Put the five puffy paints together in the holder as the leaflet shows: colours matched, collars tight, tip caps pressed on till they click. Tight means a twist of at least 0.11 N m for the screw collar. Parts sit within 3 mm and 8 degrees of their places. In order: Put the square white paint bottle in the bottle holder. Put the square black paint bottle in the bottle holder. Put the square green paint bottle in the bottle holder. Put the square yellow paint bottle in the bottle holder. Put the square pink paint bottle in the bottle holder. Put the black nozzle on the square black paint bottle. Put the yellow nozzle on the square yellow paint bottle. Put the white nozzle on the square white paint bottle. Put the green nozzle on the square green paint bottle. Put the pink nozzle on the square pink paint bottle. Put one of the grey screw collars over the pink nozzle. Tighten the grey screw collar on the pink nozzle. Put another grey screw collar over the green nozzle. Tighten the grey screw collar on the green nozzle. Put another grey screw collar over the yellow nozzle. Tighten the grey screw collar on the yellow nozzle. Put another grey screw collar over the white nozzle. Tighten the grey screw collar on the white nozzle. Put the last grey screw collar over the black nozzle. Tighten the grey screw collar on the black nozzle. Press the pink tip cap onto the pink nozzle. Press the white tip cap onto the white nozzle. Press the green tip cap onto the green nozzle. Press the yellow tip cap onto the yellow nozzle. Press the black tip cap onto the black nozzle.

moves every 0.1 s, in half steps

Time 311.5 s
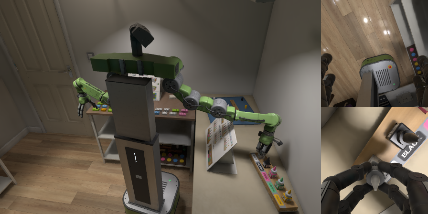C532 R649739482500600500419500441008t518489647i518513646m482512647r482492647e577668507 L334717593500600500561500580126t518574647i518426647m482426647r482574647e402680569

R498498500500588500500t500508497i500487496m500488495r500508495
R498498500498610500500t500511495i500482493m500482493r500513493
R498498500498616500500i500484493r500514493
R498498502500616498500t500510495m500486494
R498498502500616498500r500514494
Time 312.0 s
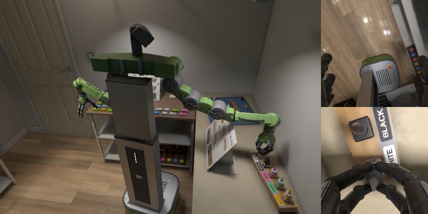C532 R649739482501600500406501534002t519491646i518509646m482508646r482493646e576671507 L334717593500600501561500580126t518574647i518426647m482426647r482574647e402680569

R498498500500616500500
R498498500500616500500
R498498500500616500500
R498498502500616500500
R498498502500616500500
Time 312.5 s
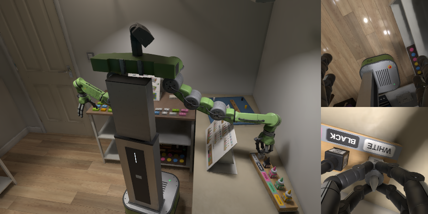C532 R649739482500600499480501598002t519491646i518509646m482508646r482493646e576672507 L334717593500600501561500580126t518574647i518426647m482426647r482574647e402680569

R498498502500616500500
R498498500500618500500
R498498500500616500500
R498498500500616498500
R498498500500616498500
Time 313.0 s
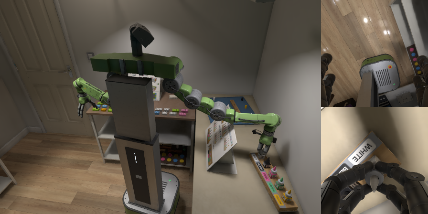C532 R649739482500600499574500567002t519492646i518509646m482508646r482493646e576673507 L334717593500600501561500580126t518574647i518426647m482426647r482574647e402680569

R498498500500616500500
R498498502500616500500
R498498502500616500500
R498498502500616500500
R498498500500616498500
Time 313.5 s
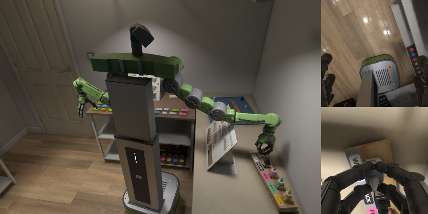C532 R649740482499600500596501471002t519492646i518509646m482508646r482493646e577673507 L334717593500600501561500580126t518574647i518426647m482426647r482574647e402680569

R498498500500610498500t499509496r500513494
R498498502500572500500t499504497i500492496m500493496r500507496
R498496502t499496499i500503499m500504499r500496499
R498496502500504500500t499490501i500510501m500511501r500488501
Rt499490501i500511501m500512501r500487501
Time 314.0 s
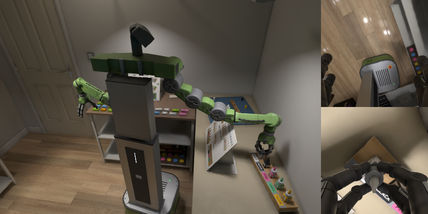C532 R649739482499600500576500435013t518485646i518514646m482513646r482487646e577674507 L334717593500600501561500580126t518574647i518426647m482426647r482574647e402680569

Rt500491501i500511501m500511501r500488501
Rt500497500i500505500m500504500r500494500
R498498500500492500500t500498500i500503500m500503500r500497500
R498498500500454500500i500501500
R498498500500412500500
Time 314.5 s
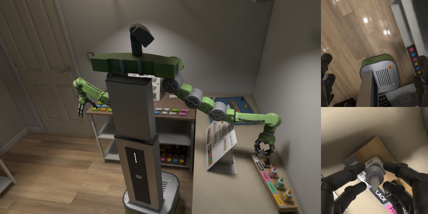C532 R649739482499600500588500452027t518479647i518521647m482521646r482479646e577674507 L334717593500600501561500580126t518574647i518426647m482426647r482574647e402680569

R498498502500388500500
R498498502500384500500
R500498500500382500500
R498500500500382500500
R498498500500382500500
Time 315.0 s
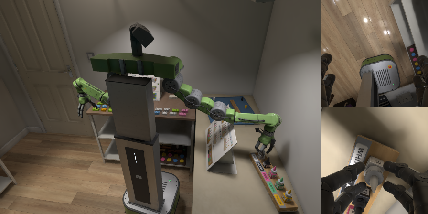C532 R649739482500600500586500551027t518479647i518522647m482522646r482478646e577673507 L334717593500600501561500580126t518574647i518426647m482426647r482574647e402680569

R498498502500384500500
R498496502500384500500
R498498502500382500500
R498498500500382500500
R498498500500382500500
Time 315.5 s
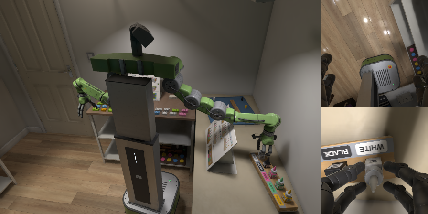C532 R649739482500600500500500600027t518479647i518522647m482522646r482478646e576672507 L334717593500600500561500580126t518574647i518426647m482426647r482574647e402680569

R498498500500382500500
R498498500500384500500
R498498500498384500500
R498498502498382500500t500503500i500497500m500498500r500503500
R498498502500382500500t500502499i500497499r500503499
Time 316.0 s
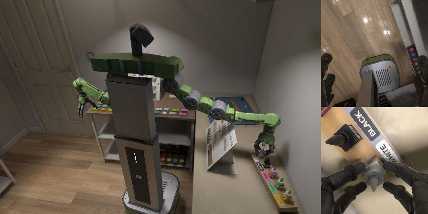C532 R649739482500600499414500550025t518480647i518521647m482521646r482479646e576671507 L334717593500600501561500580126t518574647i518426647m482426647r482574647e402680569

R498496502500382500500t500506498i500492497m500492498r500508497
R498498500500382500500t501500500i500499500m500501500r500500501
R498498500500384500500t500503500i500496499m500496499r500504499
R498498500500384500500t500499501i500502501m500501501r500498501
R498498500500390500500t500503501i500498501m500497501r500504501
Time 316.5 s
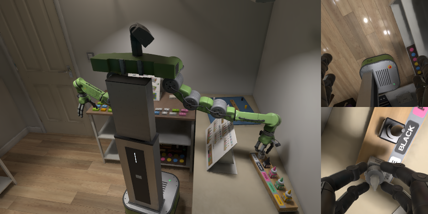C532 R649739482500600500408500461018t519483646i518516645m482517645r482484645e577668507 L334717593500600501561500580126t518574647i518426647m482426647r482574647e402680569

R498500502500428500500t500503501i500498501
R498500500t500504501i500497501m500496501
R498500502500496500500t500505500i500496500m500495500r500505500
Rt500506500i500496500m500495500r500506500
R498498500t500506500i500495500m500494500r500506500
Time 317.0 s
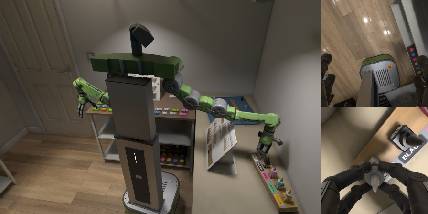C532 R649739482500600500425500434008t519489647i518513647m482513647r482489647e577668507 L334717593500600501561500580126t518574647i518426647m482426647r482574647e402680569

Rt500503500i500499500m500495500r500506500
Rt500503498i500496498m500496498r500504498
Rt500507496i500491496m500491496r500509495
Rt500508496i500488495m500490495r500511494
R498500500t500508497
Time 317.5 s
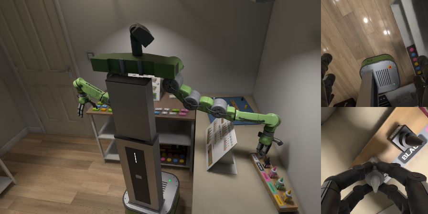C532 R649740482500600500425500434003t519492646i518510646m482510646r482492646e577668507 L334717593500600501561500580126t518574647i518426647m482426647r482574647e402680569

Ri500491496m500491496
Ri500492497r500508497
hold
hold
R498498502500548500500
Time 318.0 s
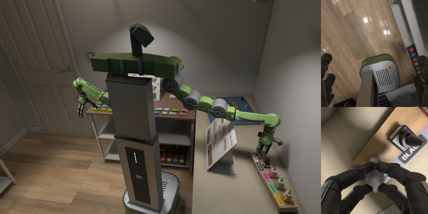C532 R649740482500600500424500436002t519492646i518510646m482509646r482493646e577668507 L334717593500600500561500580126t518574647i518426647m482426647r482574647e402680569

R498498502500598498500
R498500502500624498500t499507497i500491496m500491496r500509496
R498500500500626500500t499508496i500489495m500489495r500510495
R498498500502626500500t499509496i500488495m500488495r500512495
R498500500500626500500i500487495m500487495
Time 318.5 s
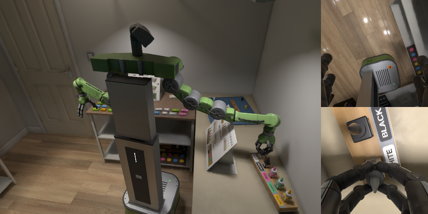C532 R649740482501600500407500537001t519492646i518510645m482509646r482493646e576671507 L334717593500600500561500580126t518574647i518426647m482426647r482574647e402680569

R498498500500626500500m500487494r500513494
R498498502500626500500t499509496
R498500502500626500500i500487494m500487494
R498500502500622500500
R498498502500608500500
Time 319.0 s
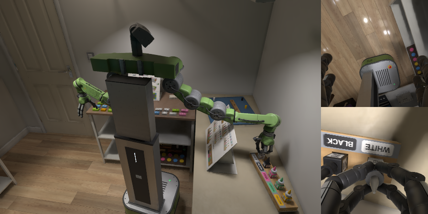C532 R649740482500600499490501600000t519492646i518509645m482508646r482493646e576673507 L334717593500600501561500580126t518574647i518426647m482426647r482574647e402680569

R498498502500594500500
R498498500500584500500
R498498500500582498500
R498498500500582498500t499508496i500490495m500489495r500511495
R498498502500584500500t499506497i500493497m500491496r500508496
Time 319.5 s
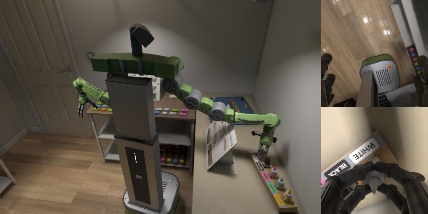C532 R649740482500600499561500579000t519493646i518507645m482508646r482495645e576674507 L334717593500600501561500580126t518574647i518426647m482426647r482574647e402680569

R498498502500584500500t499507497i500493497r500509496
R498498502500584500500t499508497i500492497m500489496r500510496
R498498502500584500500t499509496i500490496m500488495r500511495
R498498502500474500500m500487494r500511494
Rt500510496i500490495m500486494r500512494
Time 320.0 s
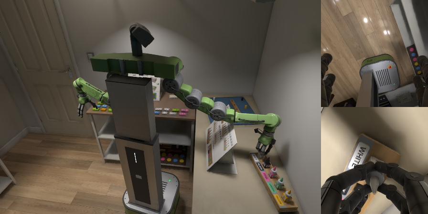C532 R649740482500600499580501560000t519495645i518508645m482507645r482494646e577673507 L334717593500600501561500580126t518574647i518426647m482426647r482574647e402680569

hold
Rt499507497i500488495
hold
R498498502500506500500
R498498502500518500500
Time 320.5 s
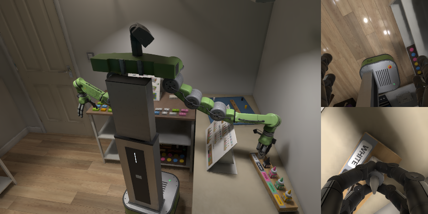C532 R649740482500600499580501559000t520496645i518508645m482507645r482494646e576673507 L334717593500600501561500580126t518574647i518426647m482426647r482574647e402680569

R498498500500528500500
R498498500500532500500t499506497i500490496m500490496r500512495
R498498500500534500500t499504498i500492497m500492497r500510496
R498498502500534500500t499505498i500492497m500491496r500510496
R498498502500534500500t499507497i500491496m500489495r500511495
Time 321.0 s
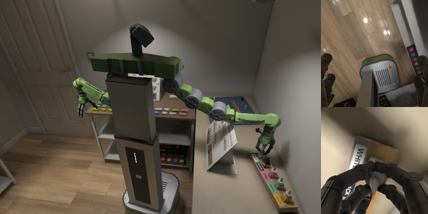C532 R649740482499600499593501538000t520495646i518506645m482508646r482495645e577673507 L334717593500600501561500580126t518574647i518426647m482426647r482574647e402680569

R498498500500490500500
Ri500491496m500488495
hold
hold
hold
R498498502t499505497i500491496m500490495r500510495
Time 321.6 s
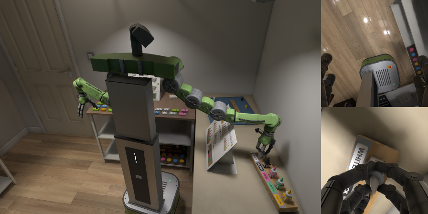C532 R649740482499600499591501542000t520496646i518507645m482507646r482494646e577673507 L334717593500600500561500580126t518574647i518426647m482426647r482574647e402680569

R498496502t499498499i500498498m500498498r500502498
R498494502t499490500i500507500m500507500r500492500
Rt499487501i500511501m500511501r500488501
R498494500t499487501i500512502m500512501r500487501
Rt499490502i500512503m500511502r500487502
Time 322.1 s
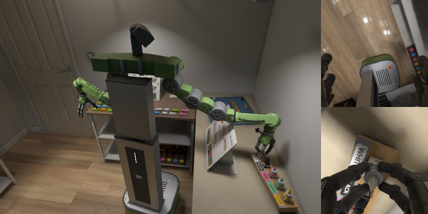C532 R649740482499600499591501542016t519483646i518515646m482516646r482486646e577673507 L334717593500600501561500580126t518574647i518426647m482426647r482574647e402680569

Rt499497501i500505501m500504501r500494501
Rt500501500i500501500m500499500r500499500
R498494500i500498500m500498500r500502500
R498474502
R498452502
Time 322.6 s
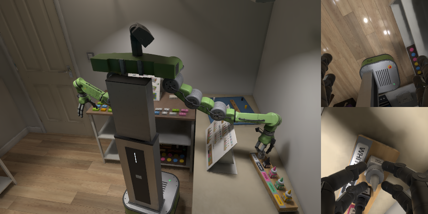C532 R649738482499600499591501542022t519481646i518519647m482518647r482481647e577673507 L334717593500600501561500580126t518574647i518426647m482426647r482574647e402680569

R497432506
R495424515t500497500i500503500m500503500r500497500
R489442547500492500500
R484468583500478502500
R478494616502452502500
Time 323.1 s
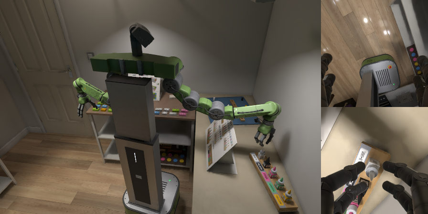C532 R648724490500600499588500548026t519479646i518521647m482521647r482479647e575675512 L334717593500600501560500580126t518574647i518426647m482426647r482574647e402681569

R477506634502424502500
R475516642500404502500
R479518645500394502500
R481520643502388502500
R483520641502388502500
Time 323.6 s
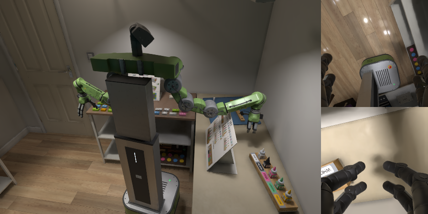C532 R643727526500600499525501597027t519479646i518521647m482521647r482479647e568682529 L334717593500600500561500580126t518574647i518426647m482426647r482574647e402681569

R484520639502388502500
R486518640502390502500
R486518640502390502500
R479518641502390500500
R464518636502392500500
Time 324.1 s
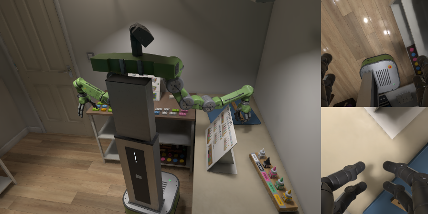C532 R640732562499600499433500574027t519479646i518521647m482521647r482479647e566681545 L334717593500600500561500580126t518574647i518426647m482426647r482574647e402680569

R450516627502398500500
R433516607502422500500
R425514585502448500500
R436510557502472498500
R455506532
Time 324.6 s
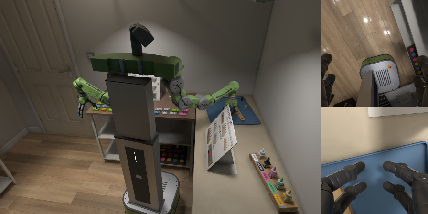C532 R625737588500600499402500521027t519479646i518521647m482521647r482479647e557685555 L334717593500600500561500580126t518574647i518426647m482426647r482574647e402681569

R477502512502498500500
R493500503
hold
hold
hold
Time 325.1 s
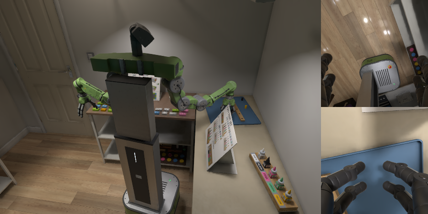C532 R622737590500600499402500520027t519479646i518521647m482521647r482479647e555686555 L334717593500600500561500580126t518574647i518426647m482426647r482574647e402680569

hold
hold
R499498496
hold
R498498498
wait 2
B503499500
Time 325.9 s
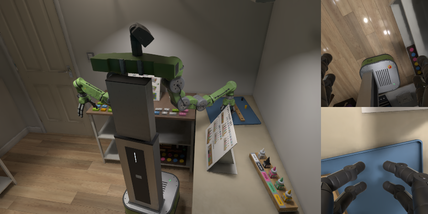C532 R622737590500600499402500521027t519479646i518521647m482521647r482479647e555686555 L334717593500600500561500580126t518574647i518426647m482426647r482574647e402680569

B513494500
B527488499
B539482498
B547479498
B551477498
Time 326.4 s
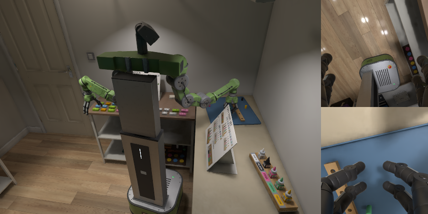C532 R633736600500600500402500521027t519479646i518521647m482521647r482479647e566686566 L344717604500600501561499579126t518574647i518426647m482426647r482574647e413680580

B549478499
B542481499
B531486499
B517492499
hold
